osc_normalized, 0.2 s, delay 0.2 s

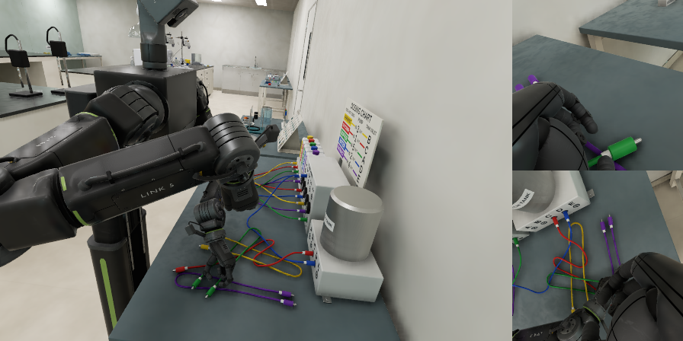R 322 -250 367, -24 92 -32, 42 -19 -89, 11, tips 14 23 90, 15 56 92, 5 36 63, -9 34 55, -18 33 50. L 267 -200 24, -20 -39 -90, -89 45 0, 15, tips 14 -19 91, 14 -57 91, 5 -36 62, -8 -34 55, -18 -32 49. Base. Camera 361 -746 628, -2 91 -41, 99 6 9

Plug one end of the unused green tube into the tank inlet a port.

[0.000, 0.000, 0.000, 0.000, 0.000, 0.000, 0.73, 0.000, 0.000, 0.000, 0.000, 0.000, 0.000, 0.000, 0.000, 0.000, 0.000, 0.000, 0.000, 0.000, 0.000, 0.000, 0.022, 0.038, 0.015, 0.000, 0.000, 0.000, 0.68, 0.000, 0.000, 0.000, 0.000, 0.000, 0.000, 0.000, 0.000, 0.000, 0.000, 0.000, 0.000, 0.000, 0.000, 0.000, 0.000, 0.000, 0.000]
